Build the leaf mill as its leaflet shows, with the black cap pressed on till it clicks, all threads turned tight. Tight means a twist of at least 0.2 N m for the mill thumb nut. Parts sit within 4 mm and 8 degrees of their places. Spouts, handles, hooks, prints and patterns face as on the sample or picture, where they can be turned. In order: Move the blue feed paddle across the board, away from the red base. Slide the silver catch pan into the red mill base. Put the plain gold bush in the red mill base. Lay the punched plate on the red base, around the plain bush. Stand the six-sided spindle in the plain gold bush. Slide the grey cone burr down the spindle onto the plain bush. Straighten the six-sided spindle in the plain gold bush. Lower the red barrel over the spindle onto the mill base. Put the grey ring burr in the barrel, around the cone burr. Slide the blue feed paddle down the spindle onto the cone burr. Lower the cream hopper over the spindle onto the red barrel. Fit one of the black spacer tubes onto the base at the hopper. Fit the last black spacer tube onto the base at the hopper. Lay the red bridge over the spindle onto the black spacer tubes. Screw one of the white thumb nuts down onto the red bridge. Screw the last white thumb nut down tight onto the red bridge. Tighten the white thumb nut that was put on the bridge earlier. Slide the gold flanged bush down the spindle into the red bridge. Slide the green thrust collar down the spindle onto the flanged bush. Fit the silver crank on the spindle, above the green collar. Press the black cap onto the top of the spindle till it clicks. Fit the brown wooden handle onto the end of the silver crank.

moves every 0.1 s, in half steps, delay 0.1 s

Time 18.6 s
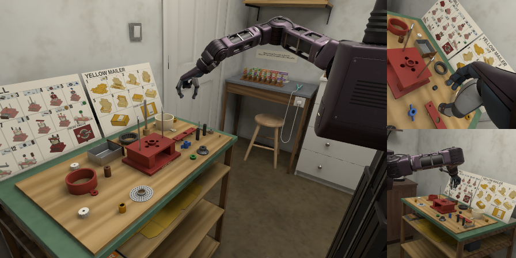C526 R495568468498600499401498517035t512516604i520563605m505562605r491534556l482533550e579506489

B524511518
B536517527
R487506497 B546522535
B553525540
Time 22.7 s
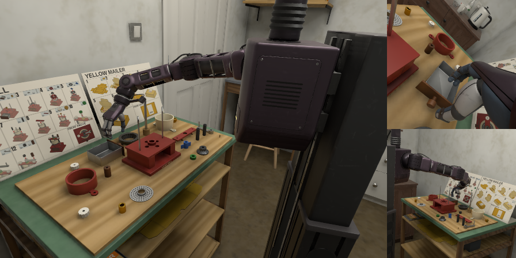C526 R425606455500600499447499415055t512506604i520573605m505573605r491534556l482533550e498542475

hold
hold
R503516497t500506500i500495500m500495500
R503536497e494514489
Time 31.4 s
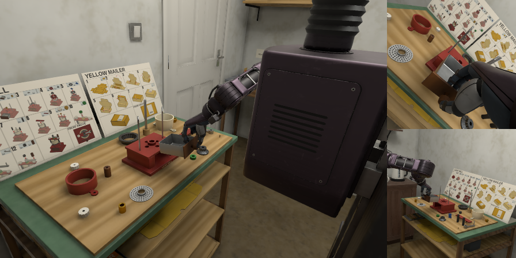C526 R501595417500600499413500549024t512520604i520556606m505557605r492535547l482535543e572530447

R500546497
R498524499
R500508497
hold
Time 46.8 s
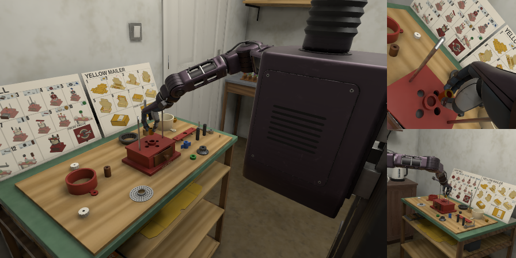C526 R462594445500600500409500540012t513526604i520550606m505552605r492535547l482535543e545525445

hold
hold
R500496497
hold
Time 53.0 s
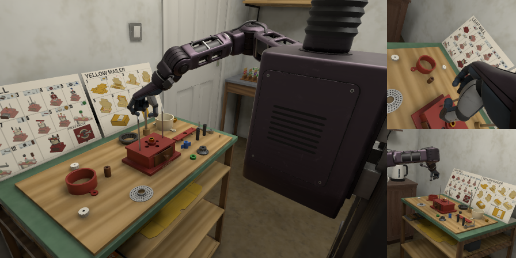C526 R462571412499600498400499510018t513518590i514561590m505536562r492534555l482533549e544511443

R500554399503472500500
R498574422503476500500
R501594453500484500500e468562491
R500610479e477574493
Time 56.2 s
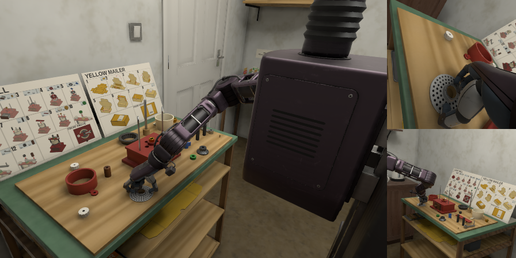C526 R462627393500600499401500490026t513512590i513566591m505536562r492534555l482533550e531551434

Rt501503500i501495500
hold
Rt500499500i500496500
Rt499496500i500496501
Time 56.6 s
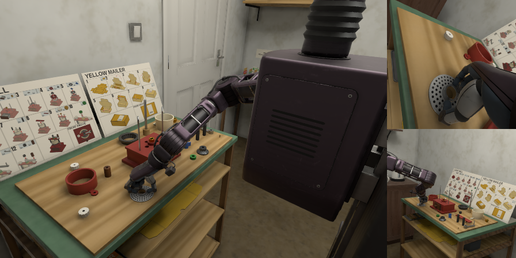C526 R462627393500600499401500490019t514517590i514560591m505536562r492534555l482533550e531551434

Ri500496501
Rt500497500i501496500
Ri500495500
hold
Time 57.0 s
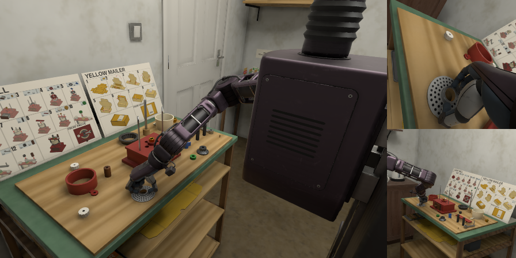C526 R462627393500600499401500490020t513513590i515555591m505536562r492534555l482533550e531551434

Ri500496500
Ri501496500
Ri500499500
Rt500503500i500498499m500500499l500500499
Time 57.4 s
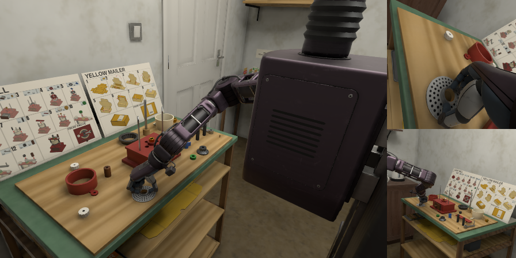C526 R462627393500600499401500490019t513513590i515551591m505536562r492534555l482533550e531551434

Rt500506500i500496498m500500497r500500497l500500498
Rt500507499i501495497l501500498
Rt500505499i501494497m500500497l501500498
Rt500505499i501491497m500500497r500500498l501500498
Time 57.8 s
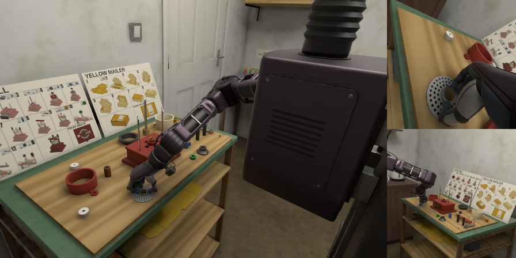C526 R462627393500600499401500490016t513516591i515552592m505537560r492534553l482533548e531551434

Rr500500498
Rt500504498m500500497r500500498l500500498
hold
Ri502490496m500500498r500500498l500500498
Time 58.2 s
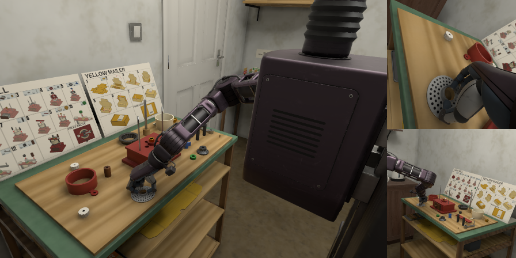C526 R462626393500600499401500490015t514517591i515553592m505537557r492534551l483533546e531551434

R500498500m500500498r500500498
R501480498
R501454498e497464510
R498422499m500501499r500501499l500501499e497442516
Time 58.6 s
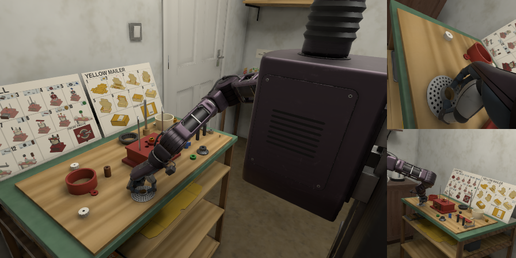C526 R462625393500600499401500490015t514517591i515553593m505537554r492534549l482533544e531551435

R498400499e498428517
R500388500500506500500e504426517
R500386506500514500500e507426514
R500388518500522500500r499501499l500501499e509424511
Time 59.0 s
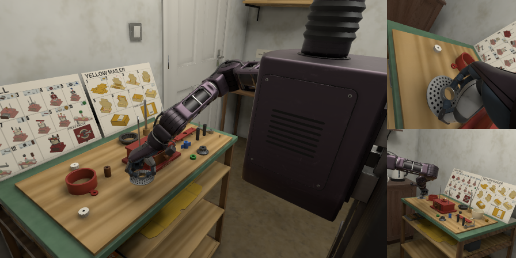C526 R462608393500600500400500491015t514517591i515553593m505538553r492535548l482534543e531538438

R499392531501524498500
R501398545501526498500
R502404559500526500500
R500412571500526500500
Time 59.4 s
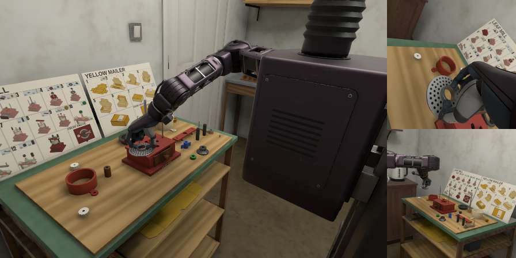C526 R462586399500600500400500507015t514517591i515553593m505538553r491535547l482535543e535523441

R499422581500526500500
R498432588501528498500e539460507
R499444597500528500500e537468506
R499464602500526500500
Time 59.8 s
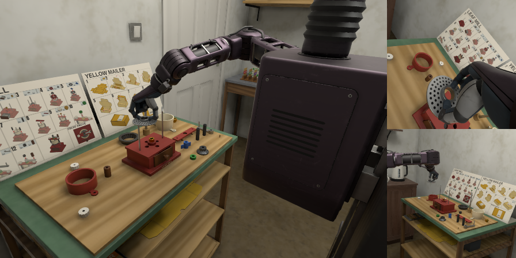C526 R462570416500600500403500525015t514517591i515553593m505538553r491535547l482535543e543514443

R501484606500526500500
R500518601501526498500
R498550588503526500500
R499582560503526500500
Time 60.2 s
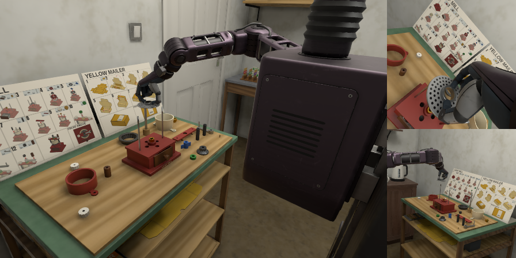C526 R462567436500600499409500542015t514517591i515553593m505538553r491535547l482535543e548514444

R499600531502524501500e483546501
R499604510t498503498i501490494r500501500
R500596500502506501500
R501576496
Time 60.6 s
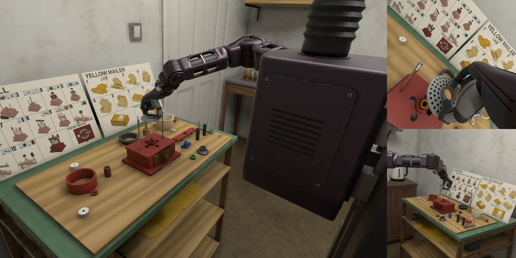C526 R462585446500600500417500555015t514517591i515553593m505538553r491536547l482535543e546522445

R501550496
R501524496
R500508497500500500500
R500500497
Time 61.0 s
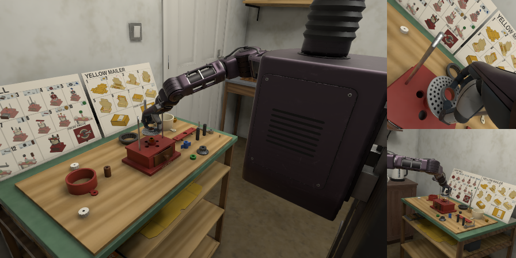C526 R462597445500600500417500556015t513517591i515552593m505538553r491536547l482535543e544529444

hold
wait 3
R500496497
hold
R501496496
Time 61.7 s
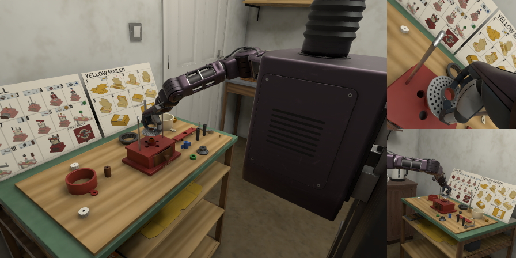C526 R462597445500600500417500556015t513517591i515552593m505538553r491536547l482535543e544529444

hold
hold
hold
R501512493498500499500
R502526489
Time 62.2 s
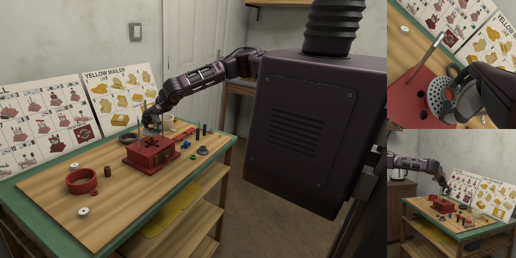C526 R462597445500600500417500556015t513517591i515552593m505538553r491536547l482535543e544529444

R502530489497500500500
R501522493
R501516496500500500500
R500514497
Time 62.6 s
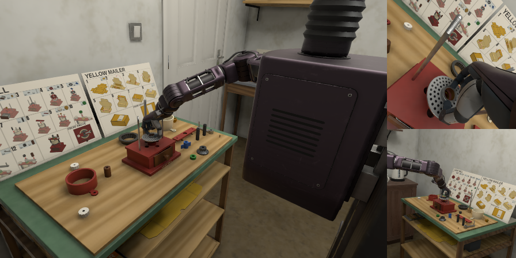C526 R462602444500600498417501556015t513517591i515552593m505538553r491536547l482535543e544532444

R500516497e494506498
R500516497e494506498
Re496502499
hold
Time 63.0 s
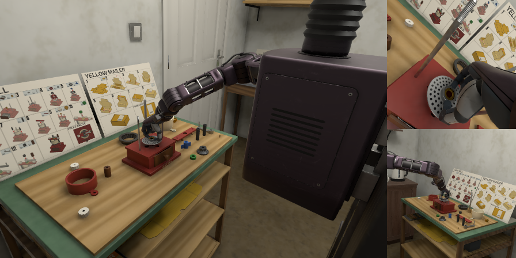C526 R462606444500600498417501556015t513517591i515552593m505538553r491536547l482535543e543534443

hold
hold
R500500497i502492496
Rt500501500i501497499
Rt500499500i500501500
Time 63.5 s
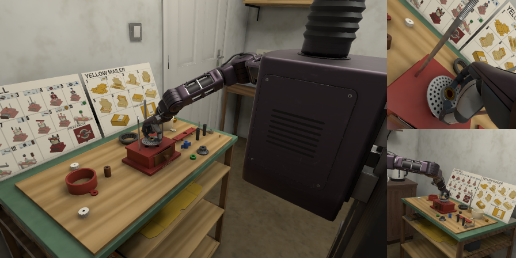C526 R462606444500600498417501556015t513517591i515553592m505538553r491536547l482535543e543534443

Rt499496500i499503500
Rt499494500i499505500
Rt499491500i498515499m500499504r500498502l500500502
Rt499496499i498515498m500499506r500499502l500499503
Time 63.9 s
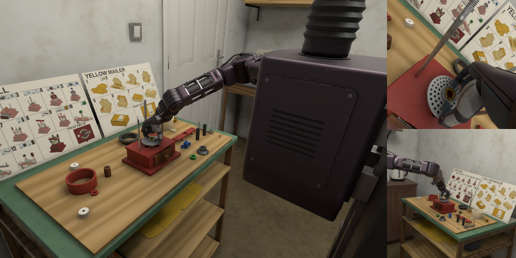C526 R462606444500600498417501556022t512512592i514556592m505538553r491536547l482535543e542534443

Rt500501499i498513498m500499506r500498505l501498505
R501496498t501503499i500503499m500500506r500499507l501498506
R501484498t501503500i500496500r500499505
R500470497t501510499i502486498m500501500r500500501l500501501
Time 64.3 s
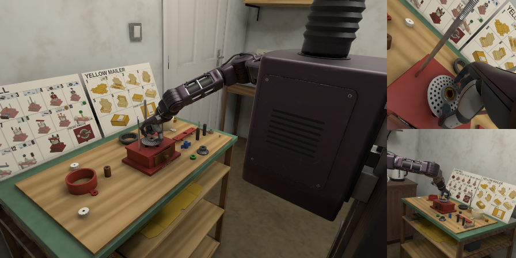C526 R462606444500600498417501556029t513511591i513570590m505536561r491534554l482532549e543534443

R500456497t500503500i500498501m500500501r500500501l500501501
R500448497t501509498i501493499m500500499r500500499l500501499
R500450497t500496500i499504501m500500501r500500501l500500501
R501462498
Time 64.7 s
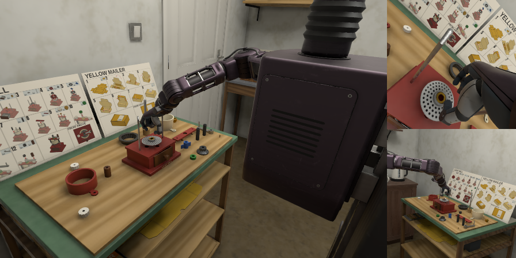C526 R462597444500600498417501556018t513519590i514561590m505537561r491534554l482533549e544530444

R503480497
hold
R500498497
hold
R500498497
R500486497
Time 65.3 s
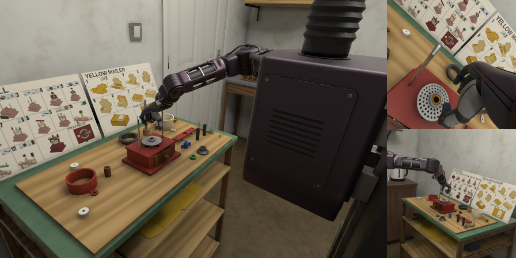C526 R462593444500600498417501556025t513513590i513565591m505537562r491534555l482533550e545528445

R500464497e503476500
R500440497e507462501
R500422497e510458501
R503424497e508462499
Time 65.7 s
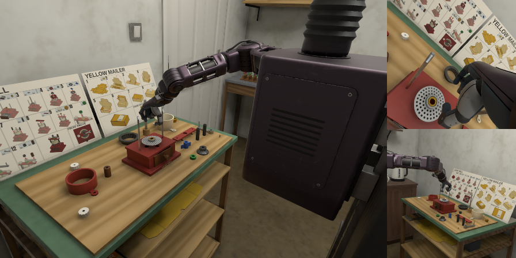C526 R462587444500600498417501556025t513513590i513565591m505537562r491534555l482533550e545524445

R501438498
R500462497
R498482496
hold
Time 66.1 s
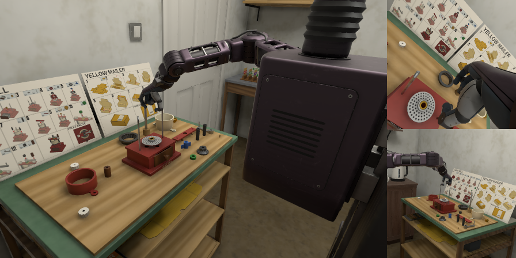C526 R462575444500600498417501556025t513513590i513565591m505537562r491534555l482533550e547517445

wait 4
R501500498
hold
hold
hold
R500498497
R500490497e500490500
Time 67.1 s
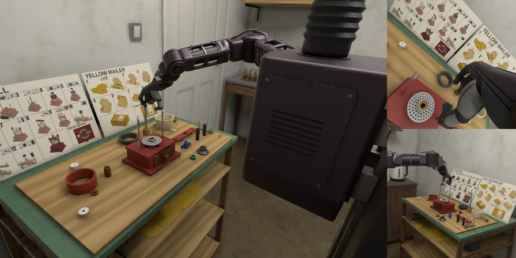C526 R462575444500600498417501556025t513513590i513565591m505537562r491534555l482533550e547517445

R500478497e500478500
R500470497e500470500
R501478496e500478500
hold
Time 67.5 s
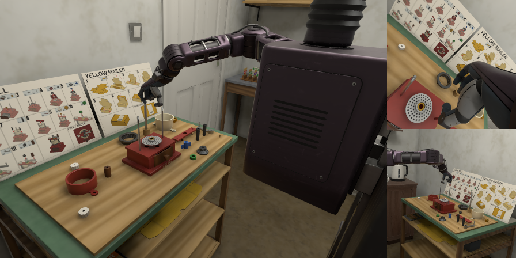C526 R462571444500600498417501556025t513513590i513565591m505537562r491534555l482533550e547514444

hold
hold
B501497501
B503490505
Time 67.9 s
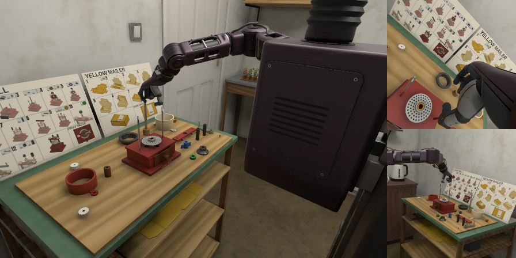C526 R462570444500600498417501556025t513513590i513565591m505537562r491534555l482533550e547512444

B507480511
B510470516
B514460521
B516453524
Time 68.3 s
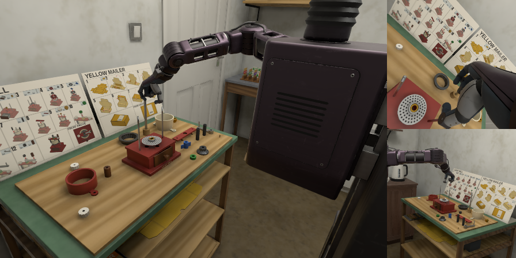C526 R462570449500600499415501553025t513513590i513565591m505537562r491534555l482533550e547512452

B519447528
B520443530
B521441531
B521441531
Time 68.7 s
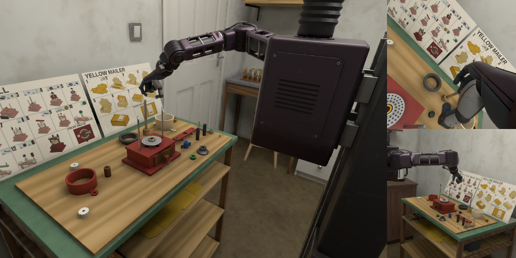C526 R460570465500600498411501546025t513513590i513565591m505537562r491534555l482533550e544512473

B520444530
B518449527
B516455524
B514461520
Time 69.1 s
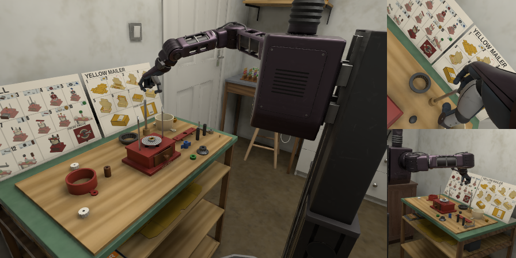C526 R456571480501600498408501538025t513513590i513565591m505537562r491534555l482533550e539512496

B510470515
B506480510
B503491505
hold
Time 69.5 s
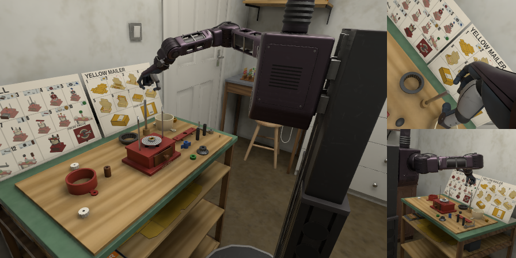C526 R454571488501600498406501534025t513513590i513565591m505537562r491534555l482533550e536512508

hold
hold
hold
R502500501
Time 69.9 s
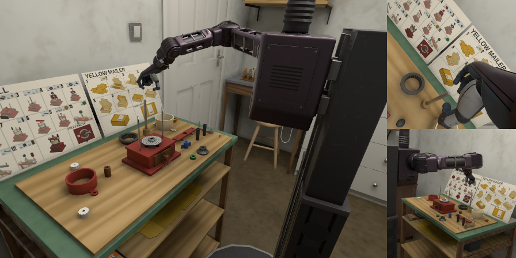C526 R453570487501600499406501534025t513513590i513565591m505537562r491534555l482533550e535512509

Rt500499502i500502503m500500502
Rt502494508i501509510m499502515
Rt501487513i503517513m499515533
Rt500480511i506520509m500542539
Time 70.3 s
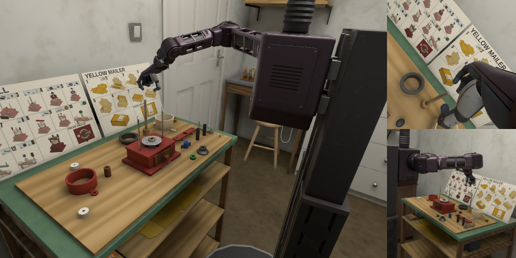C526 R453570487501600498406501534032t514509596i513572599m505537572r491534555l482533550e535512509

Rt501483505i505511504m501546527
Rt499491500i504503500m501537509
Rt499496499i502501500m501518500
Rm500508499
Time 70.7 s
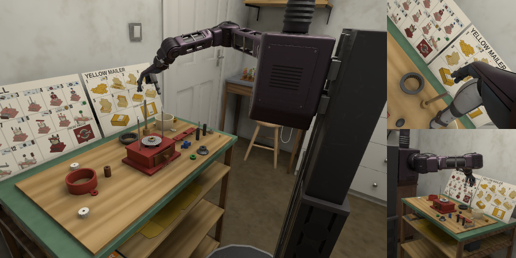C526 R453570487501600498406501534081t514491604i519586605m505585606r491534555l482533550e535512509

hold
Rt499503501i500498500m500496500
R497496503500494500500t499511501i500488501m500488500
R491496511500488500500i500487500m500487500
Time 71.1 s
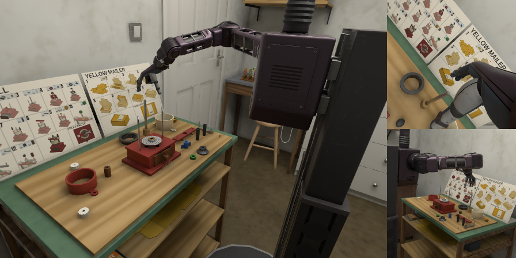C526 R453570487501600498406501534081t513491604i520586605m505587605r491534555l482533550e535512509

R483502523502480501500t500512500i500489500m500488500
R478514531502474501500t500510500i500489500m500488500
R477524533502470501500t500512500i500495500m500490500
R478528529503472503500t500506500i500496500m500495500
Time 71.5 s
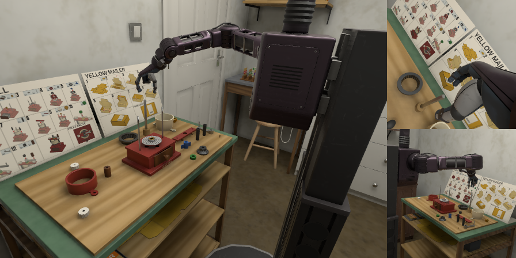C526 R450572492501600499402501520051t512506605i520570606m505570605r491534555l482533550e536514509

R486530517502480501500t500504500i500497500m500497500
R495528506502488501500t500502500i500498500
R500520497t501512498i500493499m500493498r500500499l501500498
Rt500502500i500498500m500499500r501500500l501500500
